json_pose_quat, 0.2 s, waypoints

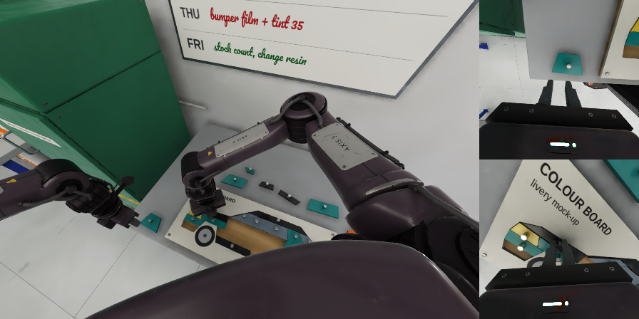R 368 22 22, 0 0 -100, 11 -99 0, 11. L 398 290 63, 0 0 -100, -64 -77 0, 24. Base. Camera 128 -18 646, 58 -17 -79, -28 -96 0
{"right": {"position": [0.368, 0.022, 0.022], "rotation": [0.001, 0.999, 0.054, -0.001], "gripper": 0.011}, "left": {"position": [0.398, 0.290, 0.063], "rotation": [0.001, 0.940, -0.342, 0.000], "gripper": 0.024}, "base": [0.000, 0.000, 0.000]}

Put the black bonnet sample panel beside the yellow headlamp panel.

{"right": {"position": [0.367, 0.021, 0.022], "rotation": [0.002, 0.999, 0.054, 0.000], "gripper": 0.024}, "left": {"position": [0.398, 0.289, 0.063]}}
